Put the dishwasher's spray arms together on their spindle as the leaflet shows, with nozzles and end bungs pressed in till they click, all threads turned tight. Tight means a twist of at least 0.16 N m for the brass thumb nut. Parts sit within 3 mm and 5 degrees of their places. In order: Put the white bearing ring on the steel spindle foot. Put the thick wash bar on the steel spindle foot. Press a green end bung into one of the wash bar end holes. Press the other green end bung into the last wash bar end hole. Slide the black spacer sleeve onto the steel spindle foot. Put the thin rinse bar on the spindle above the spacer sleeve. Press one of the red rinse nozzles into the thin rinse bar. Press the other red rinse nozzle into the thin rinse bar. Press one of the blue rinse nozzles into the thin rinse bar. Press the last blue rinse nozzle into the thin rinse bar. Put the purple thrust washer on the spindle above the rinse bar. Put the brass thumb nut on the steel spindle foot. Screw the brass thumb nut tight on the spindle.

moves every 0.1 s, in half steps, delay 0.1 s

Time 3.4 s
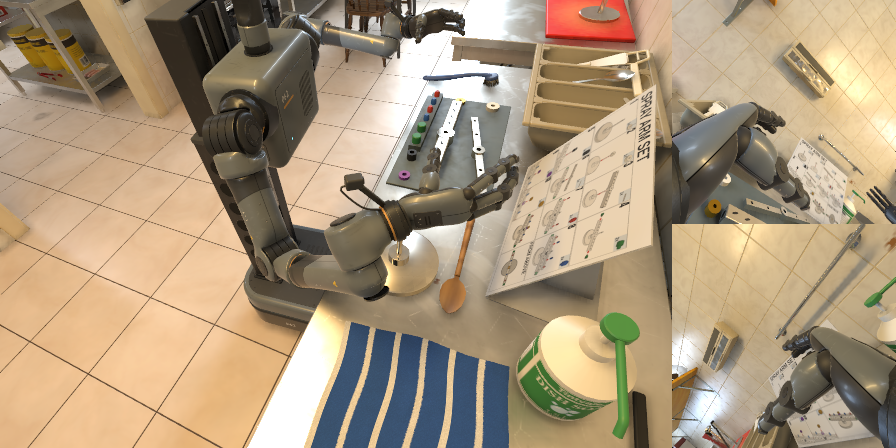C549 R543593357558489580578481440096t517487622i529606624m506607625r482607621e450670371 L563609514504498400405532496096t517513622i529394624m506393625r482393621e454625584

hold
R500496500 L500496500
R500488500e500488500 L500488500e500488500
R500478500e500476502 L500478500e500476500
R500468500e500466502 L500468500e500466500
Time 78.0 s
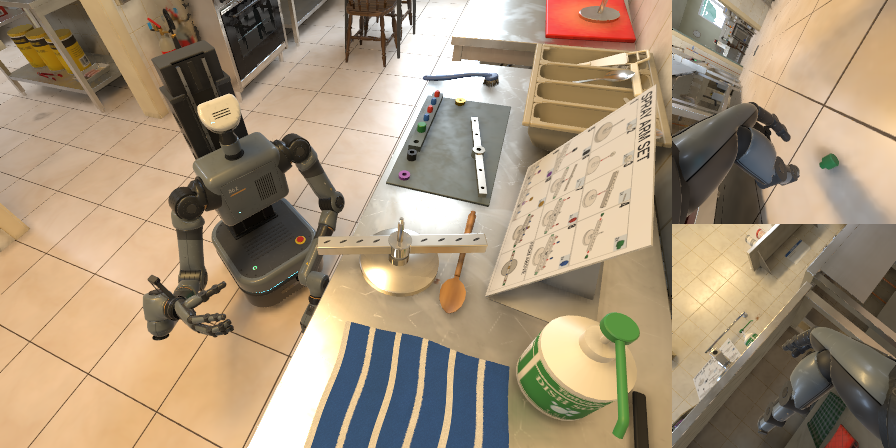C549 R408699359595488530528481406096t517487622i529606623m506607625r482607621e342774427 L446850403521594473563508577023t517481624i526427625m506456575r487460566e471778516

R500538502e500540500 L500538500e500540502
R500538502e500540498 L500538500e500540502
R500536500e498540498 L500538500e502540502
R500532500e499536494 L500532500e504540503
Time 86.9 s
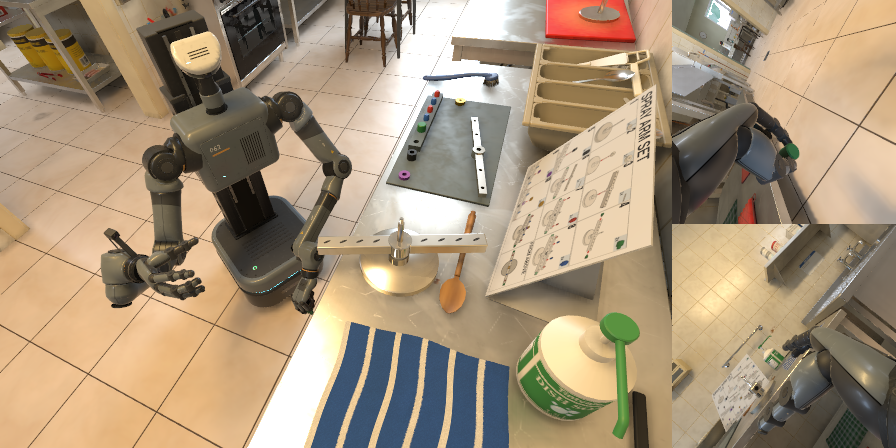C549 R408649359595489530528481406096t517487622i529606623m506607625r482607621e341727425 L446799403521594473562508578008t517471623i525439625m506455564r486457556e481726513

R500460500e500460500 L500458500e500460500
R500460500e500460502 L500460500e500460500
R500460502e500460502 L500460500e500460500
R502460500e500460500 L500460500e500460500
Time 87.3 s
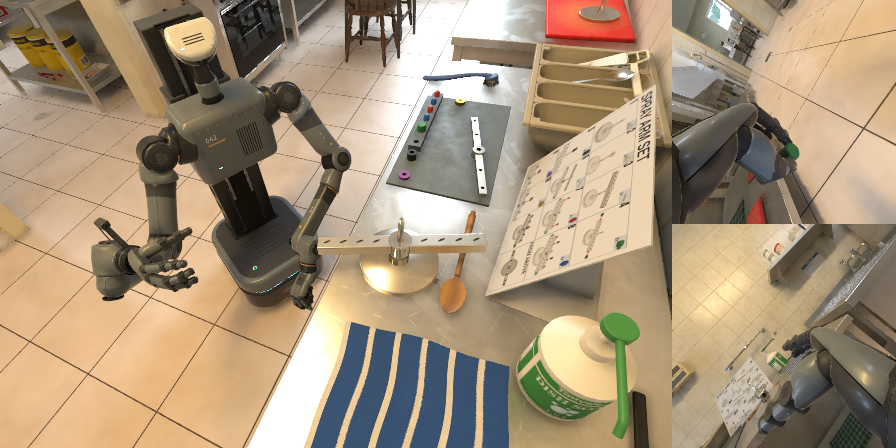C549 R408639359595489530528481406096t517487622i529606623m506607625r482607621e341718425 L446789403521594473562508578008t517471623i525439625m506455564r486457556e481717513

R500460500e500460500 L500460500e500460500
R500458500e500460500 L500460500e500460500
R500460500e502460502 L500460500e500460500
R500458500e500458500 L500458500e500458500
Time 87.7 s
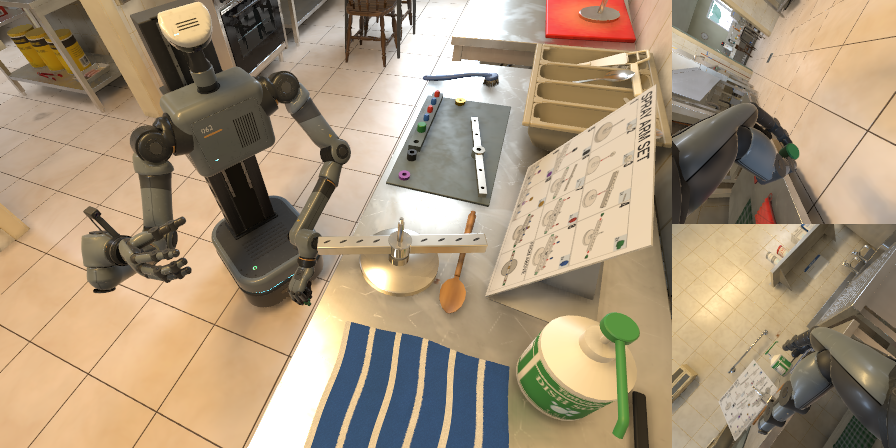C549 R408630359595488530528481406096t517487622i529606623m506607625r482607621e341710425 L446780403521594473562508578008t517471623i525439625m506455564r486457556e481708513

R500458500e500458500 L500458500e500458500
R500460502e500460502 L500460502e500460500
R500460502e500460502 L500460502e500460500
R500460500e500460502 L500462500e498460500
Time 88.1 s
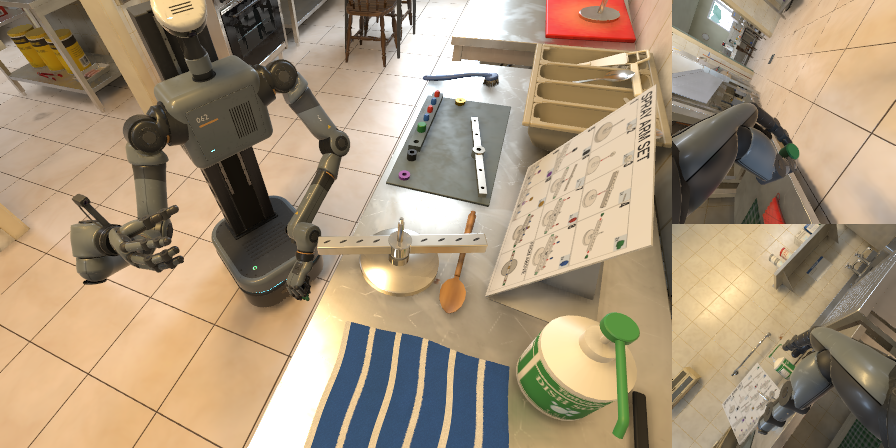C549 R408622359595489530528481406096t517487622i529606623m506607625r482607621e341700425 L446772403521594473562508578008t517471623i525439625m506455564r486457556e481699513

R500464500e501460504 L500464500e496460499
R500470500e503464507 L500470500e494462499
R500476500e501474504 L500476500e496472499
R500484500e500482500 L500482500e500482500
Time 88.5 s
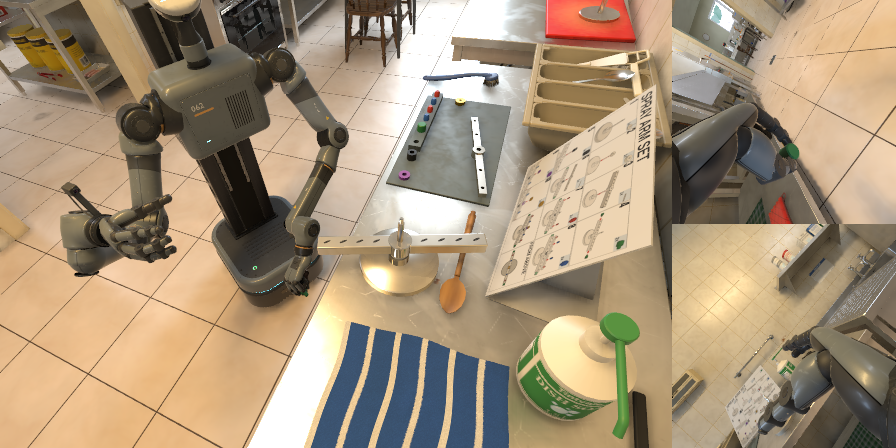C549 R408614359595488530528481406096t517487622i529606623m506607625r482607621e342692426 L446764403521594473562508578008t517471623i525439625m506455564r486457556e481691513

R500490500e500490500 L498488500e502490500
Le500496500
hold
hold
hold
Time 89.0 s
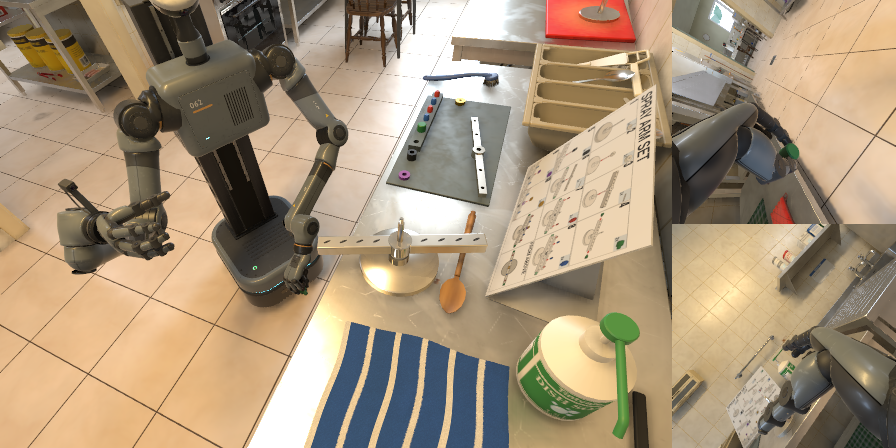C549 R408613359595488530528481406096t517487622i529606623m506607625r482607621e342690426 L446762403521594473562508578008t517471623i525439625m506455564r486457556e480688513

R500492500 L502494500
R500484500e500486498 L500486500e502486500
R500476500e500476502 L500476500e500474500
R500470502e499468504 L500468500e498466500
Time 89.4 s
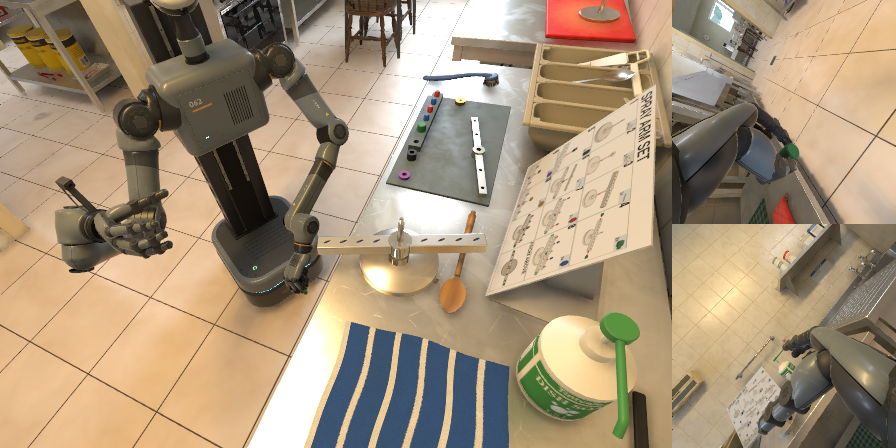C549 R408610359595489530528481406096t517487622i529606623m506607625r482607621e341688426 L446760403521594473562508578008t517471623i525439625m506455564r486457556e481687513

R500464502e500462502 L500462500t507463483e500462500
R500454500e501458496 L500454500e502458500
R500446500e499454492 L500448500e506456501
R500450500e497454493 L500450500e504456501
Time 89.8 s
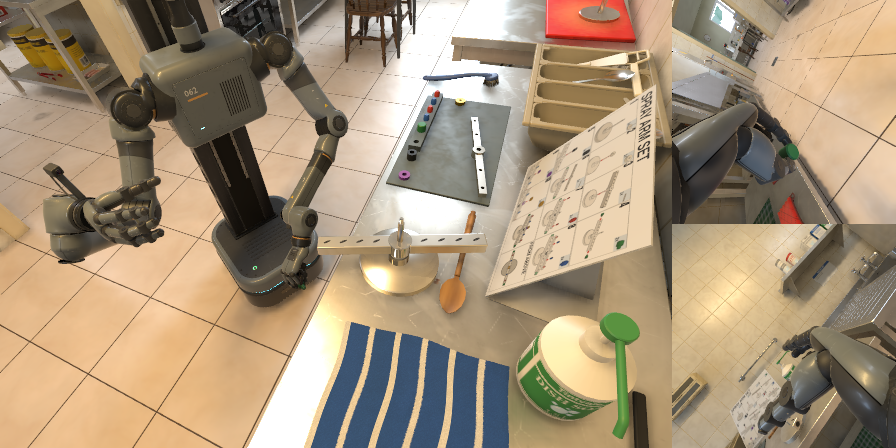C549 R408601359595488530528481406096t517487622i529606623m506607625r482607621e341680426 L446751403521594473562508578008t515471623i525439625m506455564r486457556e481679513

R500456500e498458500 L500456500e500458500
R500460500e502460502 L500460500e500460500
R500460500e502460500 L500460500e500460500
R500458500e500460500 L500458500e502460500
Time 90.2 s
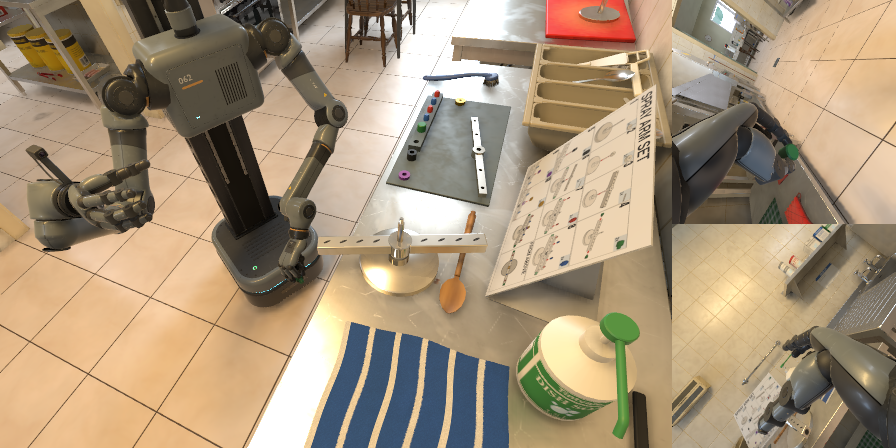C549 R408592359595488530528481406096t517487622i529606623m506607625r482607621e341671425 L446741403521594473562508578008t514471623i525439625m506455564r486457556e481669513

R500460500e500460500 L500460500e500460500
R500458502e500460500 L500458500e500460500
R500460502e500460500 L500460500t511464483e500460500
R500462500e500460502 L500462502e500460500
